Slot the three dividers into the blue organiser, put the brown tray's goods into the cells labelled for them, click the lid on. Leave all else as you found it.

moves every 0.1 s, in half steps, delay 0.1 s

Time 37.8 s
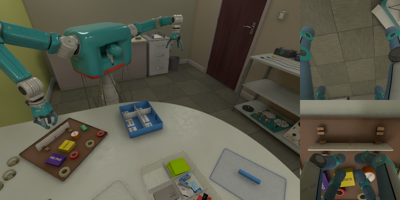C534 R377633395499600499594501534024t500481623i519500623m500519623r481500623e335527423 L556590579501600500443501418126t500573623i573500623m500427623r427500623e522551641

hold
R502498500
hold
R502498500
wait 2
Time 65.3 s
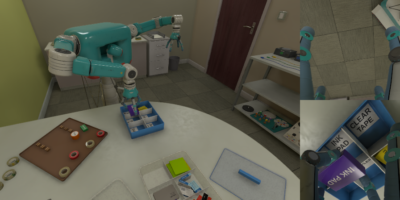C534 R477631431500600500592500540045t500472623i580500621m500530623r424500622e415554401 L556590578501600500443501418126t500573623i573500623m500427623r427500623e522551641

hold
R498502498515500503500
R500510498532500507500
R501520496546498508500
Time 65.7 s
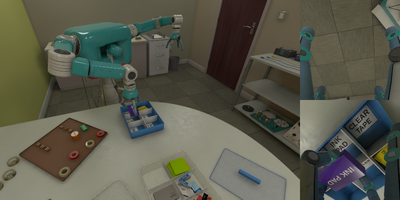C534 R477632431497599511592498540045t500472623i580500621m500530623r424500622e414557400 L556590579501600500443501418126t500573623i573500623m500427623r427500623e522551641

R503528495550498509500
R502534498536498506500
R500538500516500501500
R498538502e507522505
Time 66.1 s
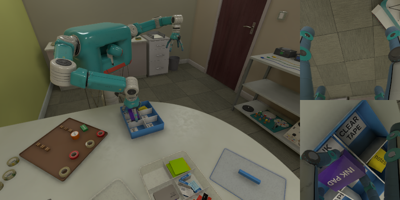C534 R478640430493593537591491540045t500472623i580500621m500530623r424500622e413567401 L556590578501600500443501418126t500573623i573500623m500427623r427500623e522551641

R498536502500500500500e511514506
R498528500e507516505
R498522500t500507498m500489497e503516504
R498516500t500502499i501500499m500496499
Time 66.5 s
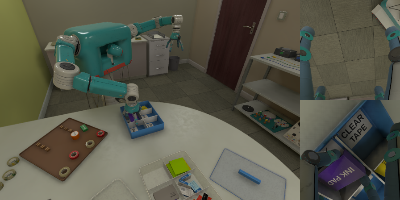C534 R478647431493593537591491540045t500472623i580500621m500530623r424500622e415570402 L556590578501600500443501418126t500573623i573500623m500427623r427500623e522551641

R498512500t500499500i501500500m500501500
R500506500500500500500t500498500m500502500
Rt500498500m500503500
R498498500
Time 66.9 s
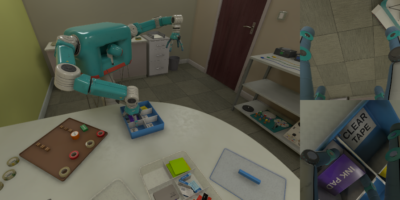C534 R478649430493593537591491540049t500469623i580500621m500532623r424500622e415571402 L556590578501600500443501418126t500573623i573500623m500427623r427500623e522551641

Rt500497500i504500498r495500498
Rm500502500
Rt500497500
R498496500t500497500m500503500
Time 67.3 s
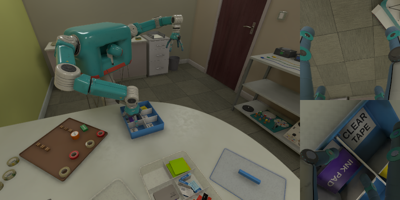C534 R478649430493593537591491540050t500468623i582500619m500532623r420500620e415571402 L556590578501600500443501418126t500573623i573500623m500427623r427500623e522551641

R498480500
R500460500t500497500
R500444502t500499500i506500496m500500501r495500497
R498436500t500503500i514500489m500497500r484500489
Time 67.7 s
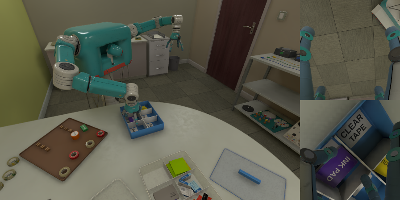C534 R478642430493593537591491540056t500465623i583500619m500535623r419500619e414568401 L556590578501600500443501418126t500573623i573500623m500427623r427500623e522551641

R487440498497512505500t500505500m500490500
R474450492494528511500m500495500
R459466487491544516500t500505500m500495500e463460486
R450478481489558518500t500505500m500496500e455462486
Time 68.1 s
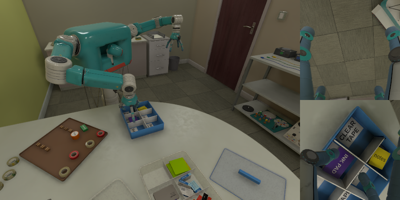C534 R473632429493594534598499522045t500470623i593500612m500528623r405500609e408560399 L556590578501600500443501418126t500573623i573500623m500427623r427500623e522551641

R445488475487564521500t500505500r499500499e447466487
R444492471487566521500t500503499i503500497m500494499
R446494469487566519500t500501500m500499500
R446498469487566517500i503500497
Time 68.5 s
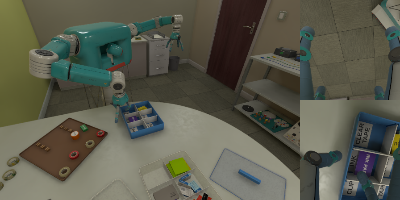C534 R461631423495596528595513473035t500475623i593500612m500524623r405500609e397553396 L556590579501600500443501418126t500573623i573500623m500427623r427500623e522550642

R446498471489566516500
R442498474489566516500
R442498480488566514500
R442496484488568512500
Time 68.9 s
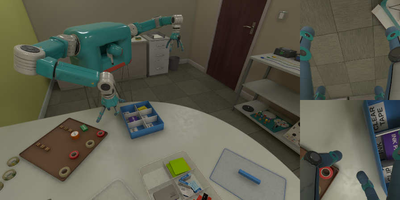C534 R449631417496598522569518430037t500475623i593500612m500525623r405500610e385549396 L556590578501600500443501418126t500573623i573500623m500427623r427500623e522550641

R441496488488568512500e446476506
R438498493488568510500e449476509
R438498497490568510500
R437498497489568508500
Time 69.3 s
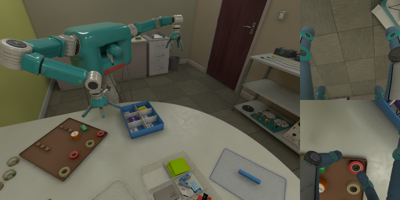C534 R436631415498599515525515404037t500475623i593500612m500525623r405500610e373545398 L556590578501600500443501418126t500573623i573500623m500427623r427500623e522551641

R436502495489568508500
R438504495489568506500
R440508493491568504500
R440510493491570504500
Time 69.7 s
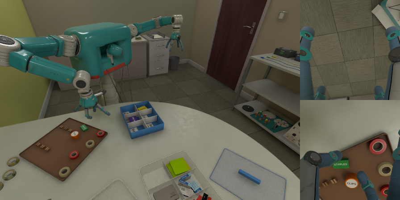C534 R423632413499600508474507404037t500475623i593500612m500525623r405500610e361542401 L556590579501600500443501418126t500573623i573500623m500427623r427500623e522551641

R441512490491568504500
R445514488490566502500
R455514488492554499500
R468510492496538499500
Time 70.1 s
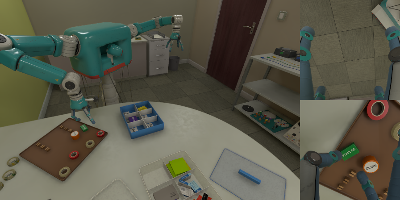C534 R413635411500600502436501423037t500475623i593500612m500525623r405500610e353541405 L556590579501600500443501418126t500573623i573500623m500427623r427500623e522551641

R483504497498520500500
R494500499
hold
R500498500500500500500
hold
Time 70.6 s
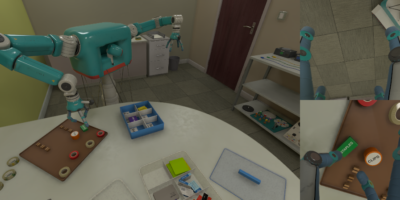C534 R409636410500600500427500432037t500475623i593500612m500525623r405500610e350541406 L556590579501600500443501418126t500573623i573500623m500427623r427500623e522551641

R500500500
R502512500t500504499i503500497m500495498r500500499
R504528499t500501500i504500497m500499500r499500499
R506544497t500503499i503500497m500495499r499500499
R506552497t500499501i502500498m500502501
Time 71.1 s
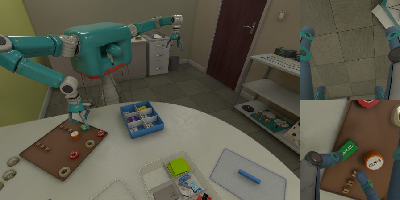C534 R410641410500600500427501432032t500477623i593500612m500522622r406500611e352542405 L556590579501600500443501418126t500573623i573500623m500427623r427500623e522551641

R504554499i503500497r497500497e537526481
R502548500
R502534500i506500495
R498524500t500504500i504500496m500497500r498500498
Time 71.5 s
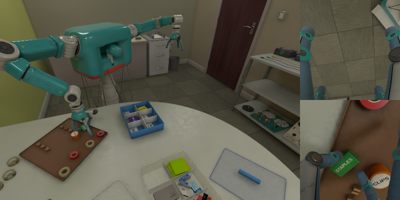C534 R411652409500600500427500432035t500476624i592500612m500524623r406500611e359548401 L556590578501600500443501418126t500573623i573500623m500427623r427500623e522551641

R498518500t500506499m500495500
R498516500
Rt500506500m500495500
R500504502
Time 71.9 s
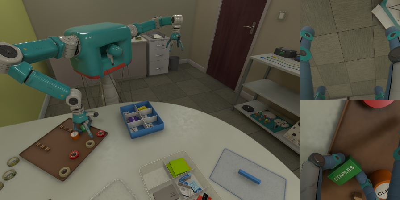C534 R411656409500600500427500432026t500481623i593500612m500521623r407500611e361550400 L556590579501600500443501418126t500573623i573500623m500427623r427500623e522551641

Rt500500499m500499500
Rt500503498i503500497m500493497r498500498
R498504500t500506497i501500499m500488495r501500500
R500498500t500509496i498500502m500486494r503500503
R500488500i496500503r505500504
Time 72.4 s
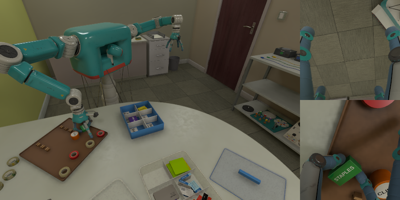C534 R411656409501600500427500432024t500482623i592500612m500519622r408500613e361550400 L556590579501600500443501418126t500573623i573500623m500427623r427500623e522551641

R500468500500496500500i495500503r504500503
R505448503500490500500i496500503r504500503
R517432505500474500500i495500503
R528424509500454500500i494500504r503500502
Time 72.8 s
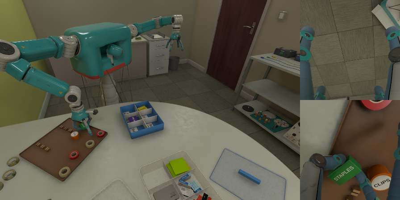C534 R412648410500600500431500428023t500482623i587500616m500518622r413500616e358546402 L556590579501600500443501418126t500573623i573500623m500427623r427500623e522551641

R543422513500440500500i496500502
R556428516500434500500i496500502
R571448520500432500500
R585468521500432500500i496500502m500489495r501500501
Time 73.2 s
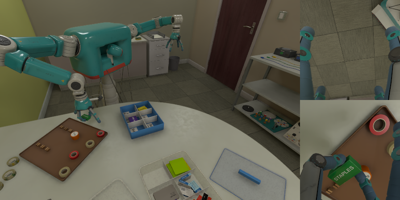C534 R422633413500600500469500405023t500482623i581500619m500518622r415500618e363543401 L556590579501600500443501418126t500573623i573500623m500427623r427500623e522551641

R596486523500430500500e595508475
R602494524500430500500i496500502e610510480
R602498526500432498500r500500499
R603498528500432498500
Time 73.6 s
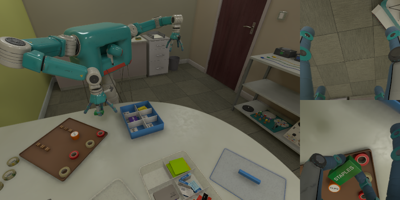C534 R440630417500600500514500401023t500482623i578500621m500519622r416500618e379544397 L556590579501600500443501418126t500573623i573500623m500427623r427500623e522551641

R601498531500432500500
R601498533500430500500
R600498535500430498500
R596498538500430498500e598512527
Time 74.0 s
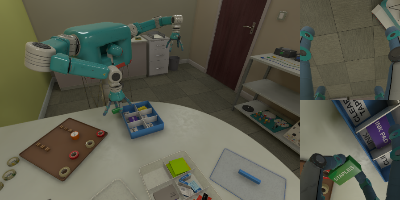C534 R465631424500600500566500425023t500482623i577500621m500519622r419500620e406550399 L556590578501600500443501418126t500573623i573500623m500427623r427500623e522551642

R597500540500432500500
R598502539500432500500
R593508534500434498500
R587510529500438498500
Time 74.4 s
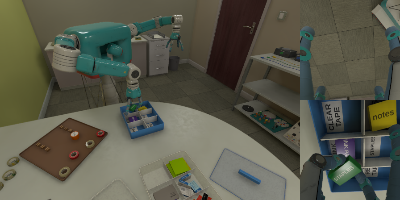C534 R487631432500600500594500467023t500482623i577500621m500519622r419500620e426554407 L556590579501600500443501418126t500573623i573500623m500427623r427500623e522550642

R565508523500452500500
R542504517500468500500
R520502509500484498500
R505500503500494498500
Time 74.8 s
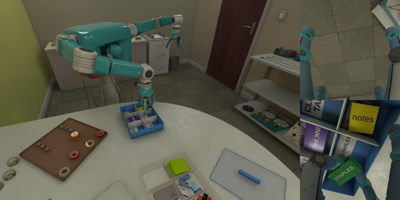C534 R499633436499600500600501496023t500482623i577500621m500519622r419500620e435557412 L556590579501600500443501418126t500573623i573500623m500427623r427500623e522550642

hold
R498496500
R500498500
R500510500504502499500
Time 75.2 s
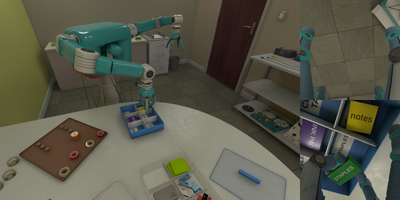C534 R500634437500600500600500499023t500482623i577500621m500519622r419500620e435557413 L556590578501600500443501418126t500573623i573500623m500427623r427500623e522550642

R498526502508504499500
R499538504509504496500
R501542504508504497500e498524500
R500542502
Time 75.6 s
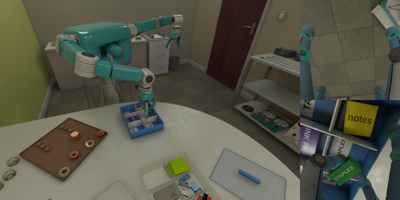C534 R500640437502600506600498496023t500482623i577500621m500519622r419500620e435562412 L556590578501600500443501418126t500573623i573500623m500427623r427500623e522550642

R498540502502500500500
R498538500
R498532500
R498526500
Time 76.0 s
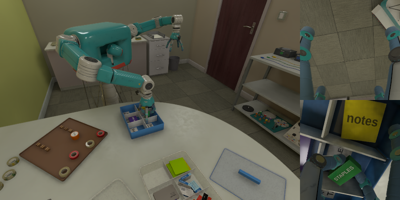C534 R500650437502600507600498496023t500482623i577500621m500519622r419500620e436568414 L556590578501600500443501418126t500573623i573500623m500427623r427500623e522551641

R498518500t500507497i499500500m500491497r496500498
R498514500t500503499m500497499r499500499
R500512500t500499500i501500500m500501500r501500500
Rt500498500i501500500m500502500r501500501
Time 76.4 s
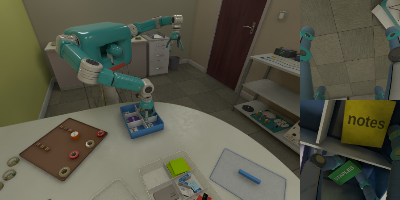C534 R500654437502600507600498496025t500482623i576500622m500520623r419500620e436571415 L556590578501600500443501418126t500573623i573500623m500427623r427500623e522551641

R498500502t500497500m500502500r503500502
Rr501500501
Rt500497500i503500498m500502500r498500499
Rt500497500
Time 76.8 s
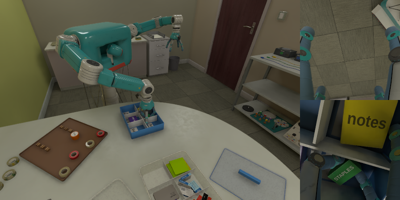C534 R500655437502600507600498496027t500480623i577500622m500521623r419500620e436571415 L556590579501600500443501418126t500573623i573500623m500427623r427500623e522551641

Rt500497500m500503500r497500498
Rt500497500r497500498
R498496500m500504500r499500499
R500490500t500497501
R500474500t500497501
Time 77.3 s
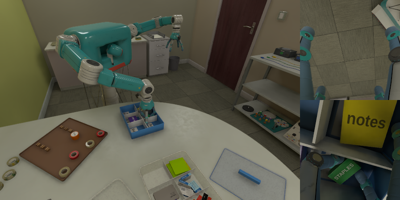C534 R500654437502600507600498496029t500478622i580500620m500521622r417500619e436571415 L556590579501600500443501418126t500573623i573500623m500427623r427500623e522551641

R500456500t500499501
R500444500i507500496m500499500r495500497
R498440500498500500500i511500493m500499500r491500494e501460494
R500444502494500501500i513500492m500499501r486500490
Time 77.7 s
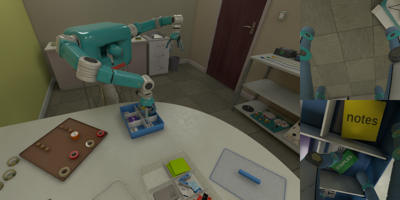C534 R500645437502600507600498496034t500476623i583500618m500524622r419500620e435564413 L556590578501600500443501418126t500573623i573500623m500427623r427500623e522551641

R498454502491500504500i509500493r489500492
R498472502i507500495r493500495
Rr496500497
Rr496500497
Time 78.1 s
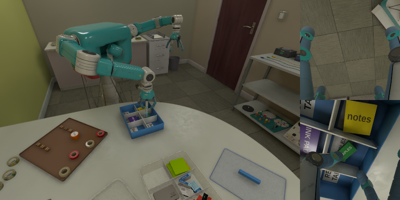C534 R500638437500600502600500496033t500476623i594500610m500523623r408500612e436560413 L556590579501600500443501418126t500573623i573500623m500427623r427500623e522551641

Ri501500499
Rm500501500
Rt500494502i498500502m500506502r501500501
Rt500479504i491500507m500521504r509500506
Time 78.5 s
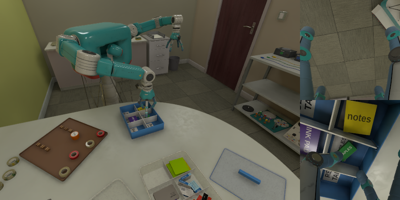C534 R500638437500600503600500496033t500476623i596500609m500523623r405500610e436560413 L556590578501600500443501418126t500573623i573500623m500427623r427500623e522551641

Rt500462503i483500512m500538503r517500511
Rt500461499i479500512m500543498r520500512
Rt500469496i484500509m500533496
hold
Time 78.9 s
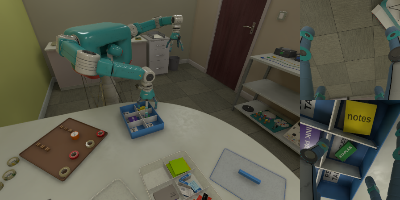C534 R500638437500600503600500496109t500438627i579500620m500560627r421500620e436560413 L556590578501600500443501418126t500573623i573500623m500427623r427500623e522551641

Rr505500502
Rt500498499
R498496498t500503499i496500500m500498499r505500500
R485486495498502500500t500512499i488500500m500489499r512500500
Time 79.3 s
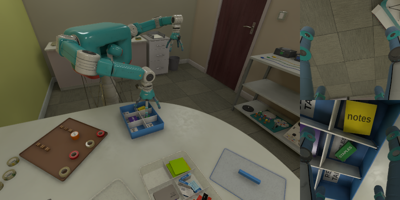C534 R500638437500600503600500496126t500427624i573500623m500572624r427500623e436560413 L556590578501600500443501418126t500573623i573500623m500427623r427500623e522551641

R467474488i488500500r512500500
R436466473500504500500t500511500i490500500m500490500r511500500
R409464459500506500500t500507500i490500499m500489500r511500500
R390474453500506500500t500506500i490500499m500488500r511500500
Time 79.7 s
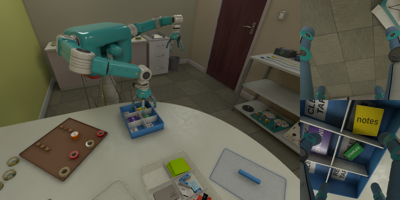C534 R493633434500600502600500494109t500439623i561500624m500561623r440500623e429556408 L556590579501600500443501418126t500573623i573500623m500427623r427500623e522551641

R381488450500506500500t500505500i489500500m500489500r511500500e390472455
R381496448500506500500t500505500i488500500m500489500r511500500e386474464
R381496448498506502500t500506500i488500500m500489500r511500500e386476474
R379498449498506502500t500508500i488500500m500489500r512500500e383480484
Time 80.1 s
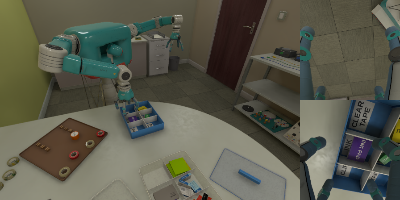C534 R466630422501600501599499489087t500447623i547500623m500547623r453500623e399548397 L556590578501600500443501418126t500573623i573500623m500427623r427500623e522551641

R379498449t500509500i488500500m500488500r511500500
R381496448500506500500t500509500i495500500m500495500r505500500
R381498448500506500500t500509500i495500500m500495500r505500500
R381500448500506502500t500502500
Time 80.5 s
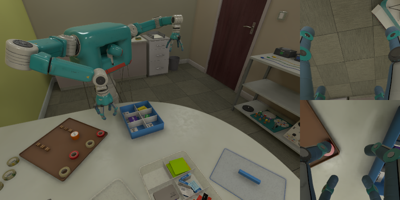C534 R440630411501600501599499485066t500457623i537500623m500537624r464500623e372544398 L556590578501600500443501418126t500573623i573500623m500427623r427500623e522551641

R381502448498506502500t500503499i491500498m500490498r509500498
R385506449498506500500t500505500i498500500m500498500r501500500
R392510452498506500500t500505500
R414510465t500504501
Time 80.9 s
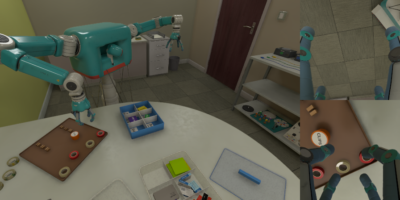C534 R415632400501600500598499481056t500463623i532500623m500531623r469500623e351540406 L556590579501600500443501418126t500573623i573500623m500427623r427500623e522551641

R441508476t500503500
R471504487500502500500t500502500m500501500
R491500496
hold
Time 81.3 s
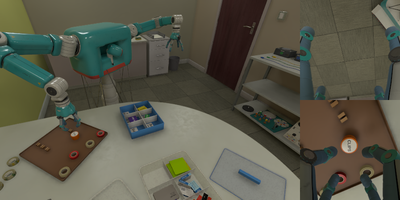C534 R404634395500600500598500479054t500466623i533500623m500533623r466500623e346538409 L556590579501600500443501418126t500573623i573500623m500427623r427500623e522551641

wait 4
R500498500
hold
hold
R498520502
R497542505
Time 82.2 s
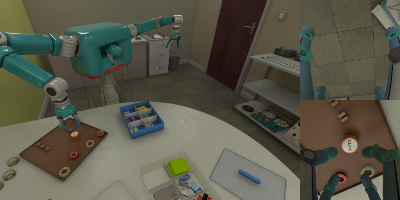C534 R404634395500600500598500479054t500466623i533500623m500534623r466500623e346538409 L556590579501600500443501418126t500573623i573500623m500427623r427500623e522551641

R495556505
R494558503
R496552503
R498540502t500504500i496500500m500495500r505500500
